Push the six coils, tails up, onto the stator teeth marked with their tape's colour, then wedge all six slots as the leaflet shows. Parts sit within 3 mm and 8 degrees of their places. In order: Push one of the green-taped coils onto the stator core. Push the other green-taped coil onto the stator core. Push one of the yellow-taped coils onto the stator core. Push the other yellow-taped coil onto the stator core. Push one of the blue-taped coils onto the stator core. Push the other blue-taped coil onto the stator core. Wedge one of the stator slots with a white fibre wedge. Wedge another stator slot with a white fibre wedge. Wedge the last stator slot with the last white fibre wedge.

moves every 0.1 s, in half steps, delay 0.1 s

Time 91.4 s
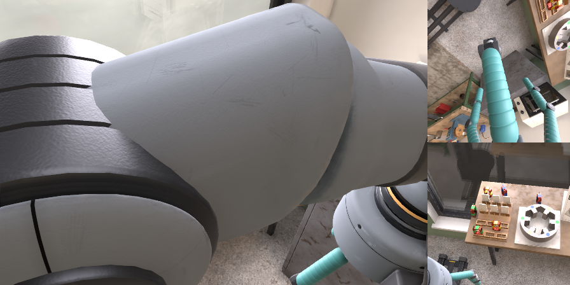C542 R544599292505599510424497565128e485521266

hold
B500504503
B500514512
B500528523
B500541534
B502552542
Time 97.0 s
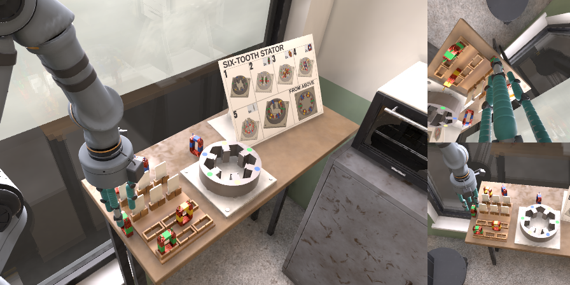C542 R451656358500600501423501436044e435527339

R498518500e501514512
R500508500e499508504
hold
hold
hold
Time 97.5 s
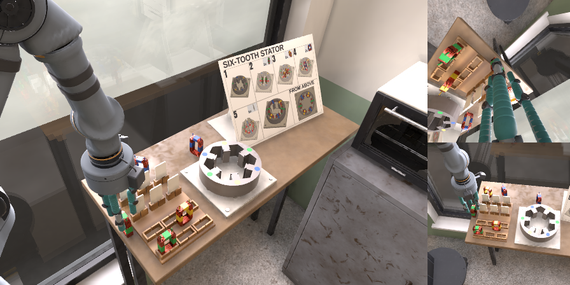C542 R451660358501600501423502436044e436531342

R498500500500500500472
hold
hold
hold
hold
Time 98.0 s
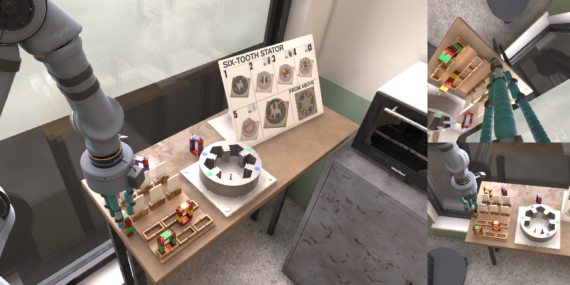C542 R451660358501600501423502436027e435531342

hold
hold
hold
hold
R500496500
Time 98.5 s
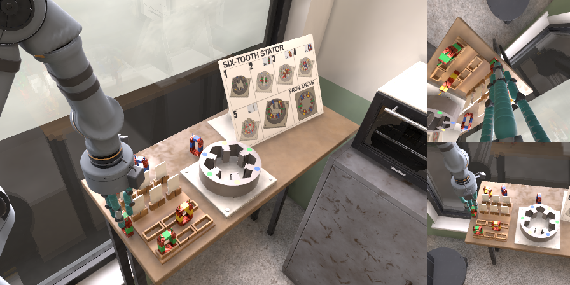C542 R451660358501600501423501436025e435531342

R500490500
R500472498e475488479
R500454500e457482467
R500432500e444476454
R502416501e439476449
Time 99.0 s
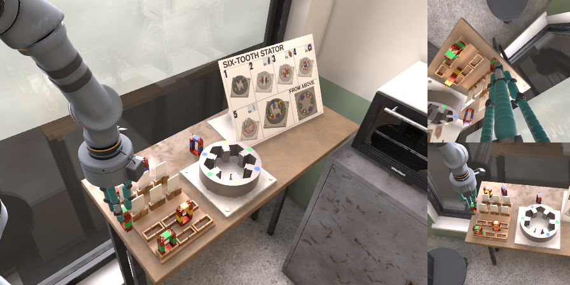C542 R451652358501600502423501436025e430528338

R514406509
R527406518498500500500
R547412532
R561422543
R572440553
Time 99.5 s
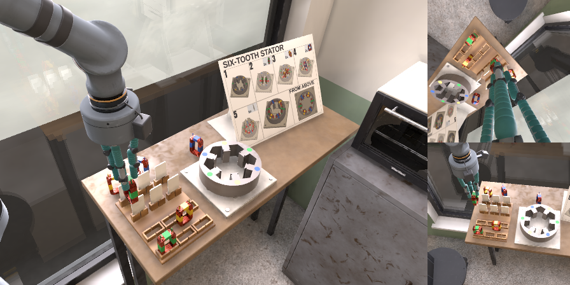C542 R458628363501600501423501436025e420523328

R577460556500498500500
R581480557
R583494557
R581500557
R581500557
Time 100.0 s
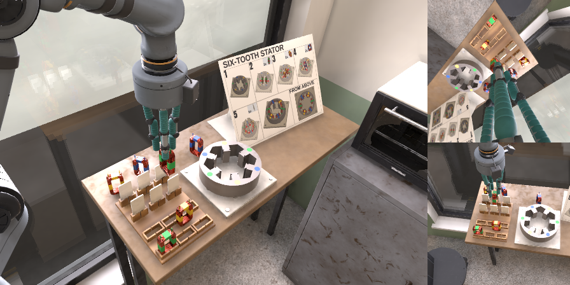C542 R479620377500600499424500435025e436527338

R579502557
R579502557
R581506557502498500500
R581512555
R575530550
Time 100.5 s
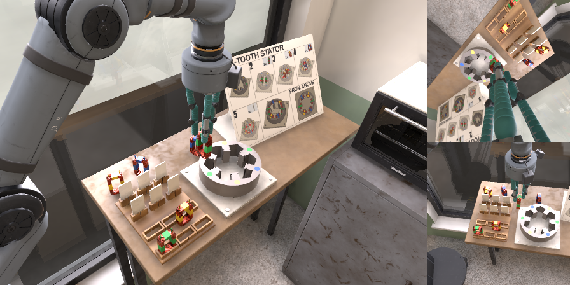C542 R500621392500600499425499434025e457539350

R566548546504500499500
R549568536
R533582525
R515590513
R505588505
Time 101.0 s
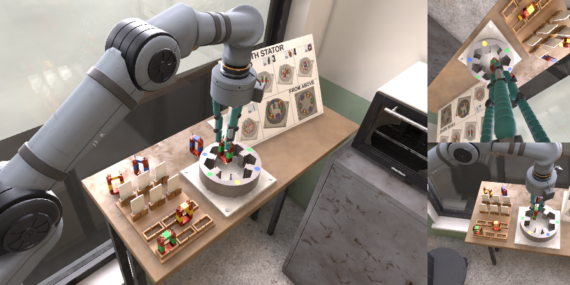C542 R514637401499600500425499434025e473556359

R500574500
R500556500
R500534500
R500516500
R500504500
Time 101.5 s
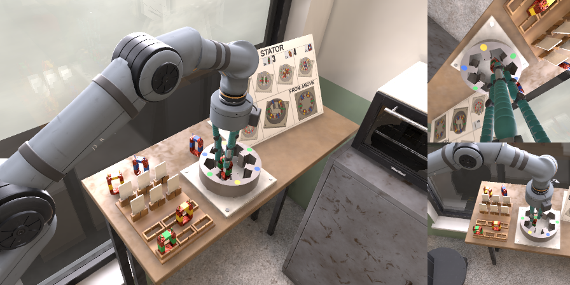C542 R514653402500600500425500434025e473563362

hold
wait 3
R500500500
R500502500
R498506500
R498508500502500500500
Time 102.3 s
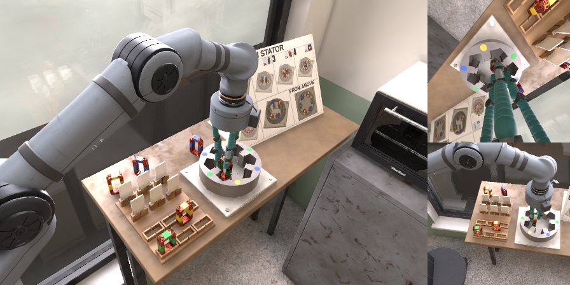C542 R514653402500600501425501434025e473563362

R498510499
R495508497501500498500
R493506497
R491504496
R492502494
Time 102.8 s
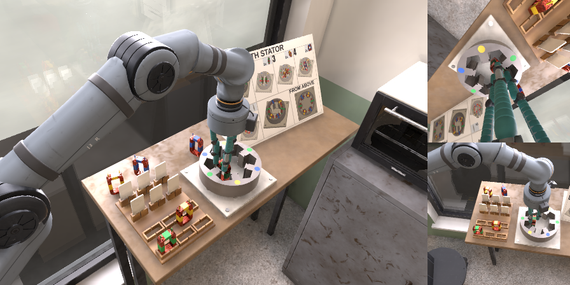C542 R513656401501600502425502434025e472562362

R494502491
R492502492
R489502490
R490502492
R490502492
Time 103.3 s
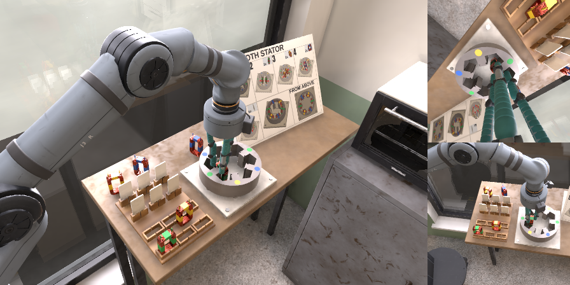C542 R511656399502600503425503434025e470560361

R489502490
R491502490
R490502492
R492502492
R492502492
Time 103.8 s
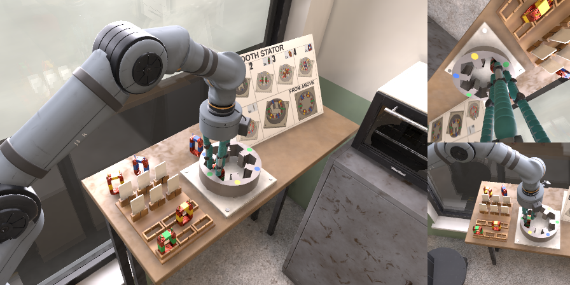C542 R508656397502600502425503434025e468558360

R492502492
R492502494
R492502494
hold
hold
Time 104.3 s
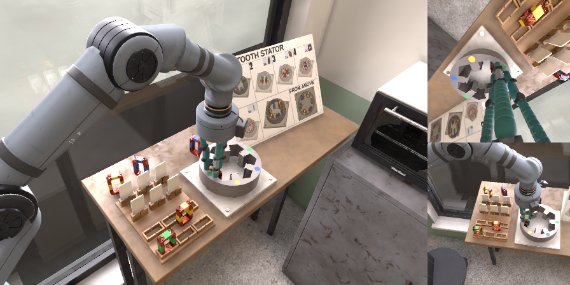C542 R507656396502600502425503434025e466556359

hold
R500500500500500500500
hold
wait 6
R500500500500500500511
hold
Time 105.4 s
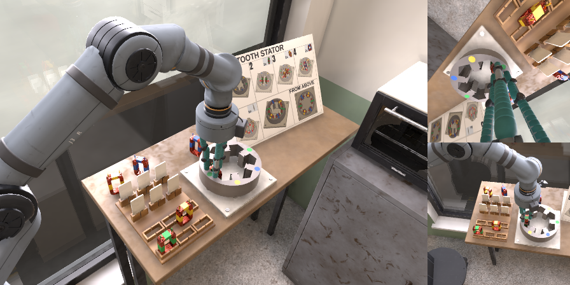C542 R507656396502600502425503434025e466556359

hold
hold
R500498500
R500492498
R499484496500498502508
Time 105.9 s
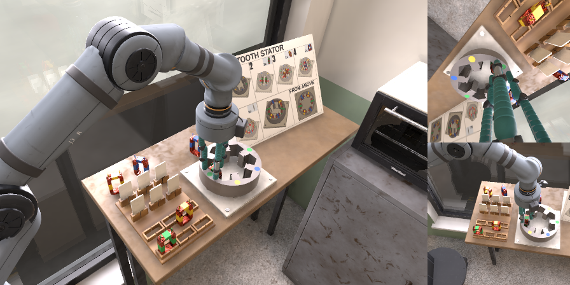C542 R507656396502600502425503434037e466556359

R495468489500492502500
R492460481500484502500
R487468470503474503500
R483484461503468505500
R482494457505466503500
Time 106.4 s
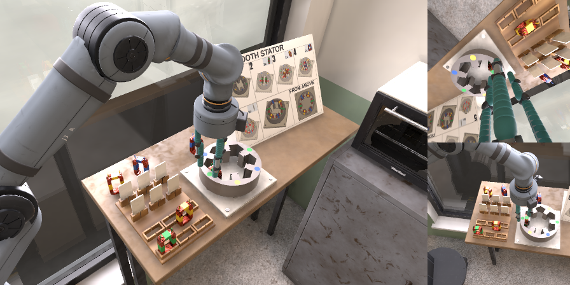C542 R504648390500600504435503424044e464549355

R482498459505464503500
R480500457505462503500
R482500457505464503500
R482500457505464503500
R483500455505464503500
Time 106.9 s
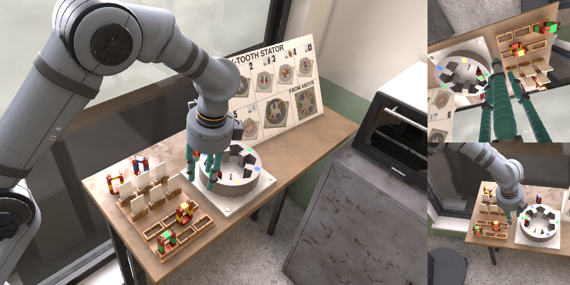C542 R499648379496600508464506407044e462542346

R482500457507464503500
R482498457507464503500
R482498457507464503500
R482500457506464501500
R481500455506464501500
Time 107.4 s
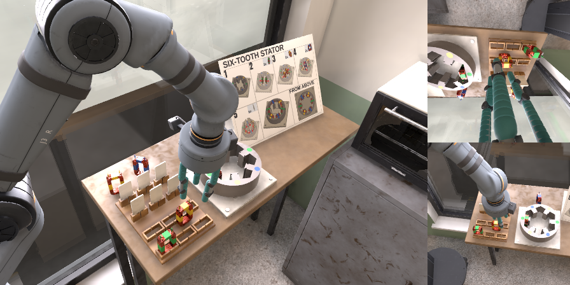C542 R494648367491599513497512401044e461537338

R480500457508462500500
R480500457508464500500
R482500457508464500500
R483500455508464500500
R482500457508464500500
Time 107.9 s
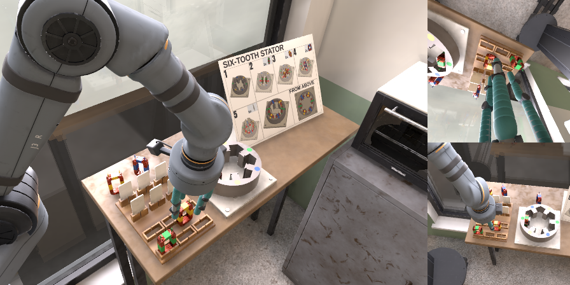C542 R489648355487598517531520407045e460533331

R482500457508464500500
R480500457510464500500
R483500461510468498500
R486502466508472498500
R491510478504480499500
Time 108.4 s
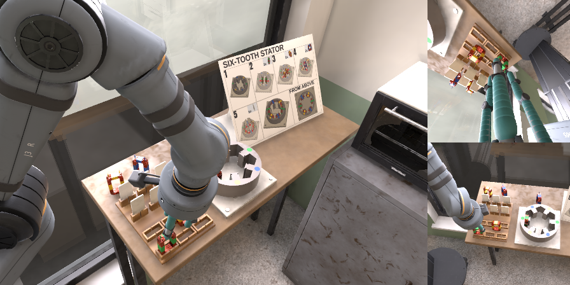C542 R484648344483596521559526423045e461530323

R495514489502490501500
R497510497
hold
hold
hold
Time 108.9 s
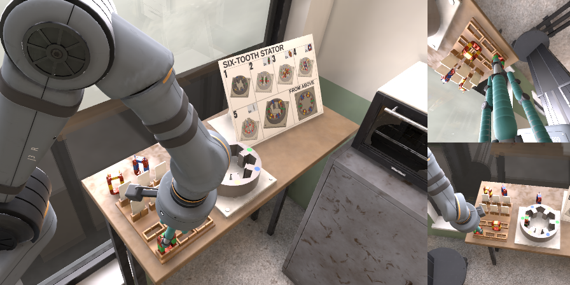C542 R483650342481596521564528428045e463531321

hold
R498504500498500499500
R496508499
R492518502
R493528504500502500500
